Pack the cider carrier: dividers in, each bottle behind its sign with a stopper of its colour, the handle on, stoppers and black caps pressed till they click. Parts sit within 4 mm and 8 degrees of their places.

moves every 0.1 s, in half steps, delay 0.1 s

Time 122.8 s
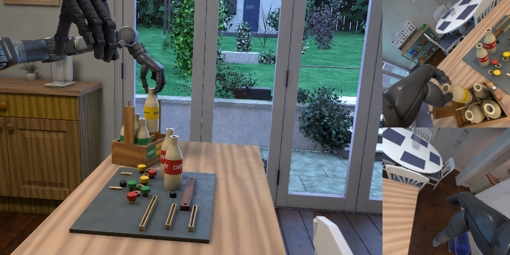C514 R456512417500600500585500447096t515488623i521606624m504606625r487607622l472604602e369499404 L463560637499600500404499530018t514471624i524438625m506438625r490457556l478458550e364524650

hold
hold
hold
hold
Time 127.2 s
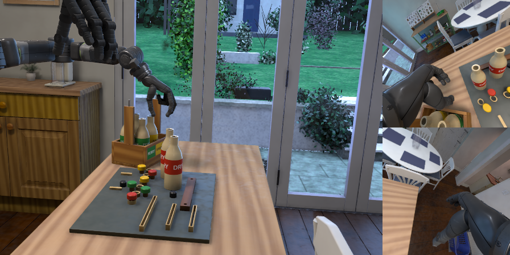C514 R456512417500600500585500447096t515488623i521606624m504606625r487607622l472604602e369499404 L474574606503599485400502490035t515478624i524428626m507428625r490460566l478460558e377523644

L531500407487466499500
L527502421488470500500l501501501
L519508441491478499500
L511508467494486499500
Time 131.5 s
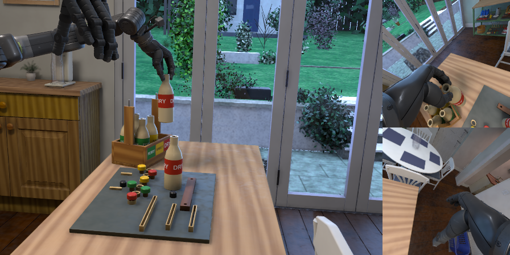C514 R456512417500600500585500447096t515488623i521606624m504606625r487607622l472604602e369499404 L476542615521597485445500417017t515470624i524440625m507437625r490457556l478459551e385513639

L454470596501466498500e463504522
L447470592503466499500e464508520
L442474591502464501500
L439488589500464500500
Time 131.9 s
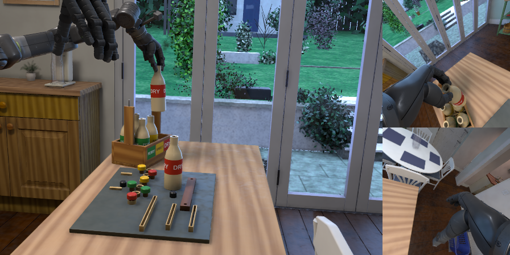C514 R456512417500600500585500447096t515488623i521606624m504606625r487607622l472604602e369499404 L466536636525597492468500405017t515470624i524440625m507437625r490457556l478459551e377514644

L442506584500468500500
L450540570500478500500
L460572555
L472592535502498501500
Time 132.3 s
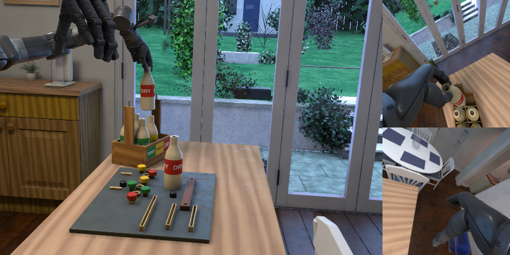C514 R456512417500600500585500447096t515488623i521606624m504606625r487607622l472604602e369499404 L455542654526596496488499401017t515470624i524440625m507437625r490457556l478459551e368520648

L482594517
L492576505
L496552500
L497524498
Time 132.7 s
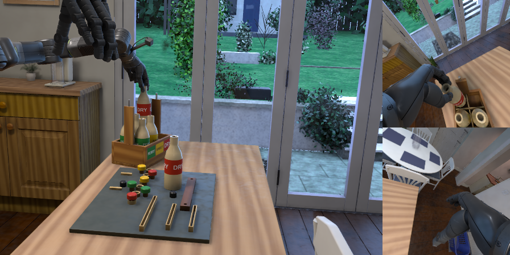C514 R456512417500600500585500447096t515488623i521606624m504606625r487607622l472604602e369499404 L453561658526597497487500401017t515470624i524440625m507437625r490457556l478459551e360526651

hold
hold
hold
hold
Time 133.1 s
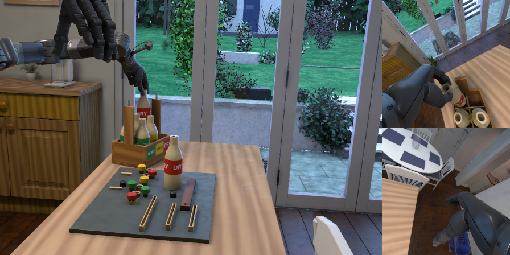C514 R456512417500600500585500447096t515488623i521606624m504606625r487607622l472604602e369499404 L452563658526597497488500401017t515470624i524440625m507437625r490457556l478459551e360527651

hold
L499494497
hold
hold
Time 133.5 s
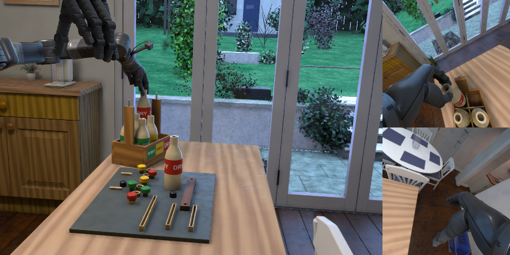C514 R456512417500600500585500447096t515488623i521606624m504606625r487607622l472604602e369499404 L453563658526597497487500401017t515470624i524440625m507437625r490457556l478459551e360527651

L497494498
hold
L498496499
L503500499501498503500
